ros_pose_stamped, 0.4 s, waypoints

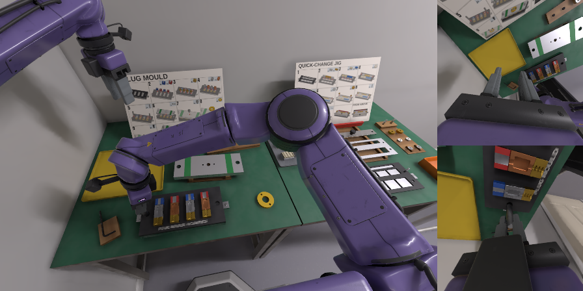R 375 181 91, -9 23 -97, -93 -37 0, 15. L 598 180 322, 0 0 -100, -65 -76 0, 38. Base. Camera 127 -14 596, 66 -11 -74, -17 -99 0
right_pose: {position: {x: 0.3753, y: 0.1809, z: 0.0905}, orientation: {x: -0.821, y: 0.556, z: 0.103, w: 0.072}}
right_gripper: {position: 0.0150}
left_pose: {position: {x: 0.5984, y: 0.1799, z: 0.3219}, orientation: {x: 0.938, y: -0.347, z: 0.003, w: 0.000}}
left_gripper: {position: 0.0376}
base: {forward: 0.0000, left: 0.0000, turn_left: 0.000}

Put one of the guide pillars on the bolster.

right_pose: {position: {x: 0.3793, y: 0.1793, z: 0.0863}, orientation: {x: -0.821, y: 0.556, z: 0.104, w: 0.070}}
right_gripper: {position: 0.0005}
left_pose: {position: {x: 0.5986, y: 0.1797, z: 0.3217}, orientation: {x: 0.938, y: -0.347, z: 0.003, w: 0.001}}
